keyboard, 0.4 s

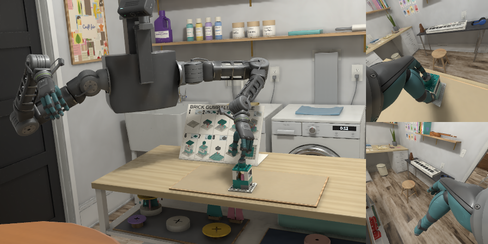R -457 251 1486, 42 91 3, 6 0 -100, 96, tips 15 -12 123, 21 106 124, 4 106 125, -13 107 122. L 192 506 1618, -26 96 -12, -33 3 94, 36, tips 15 -12 124, 15 -82 125, 6 -44 74, -10 -40 66. Base. Camera 645, -1 21 98, 100 7 0

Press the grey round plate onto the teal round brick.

L> f12 w5
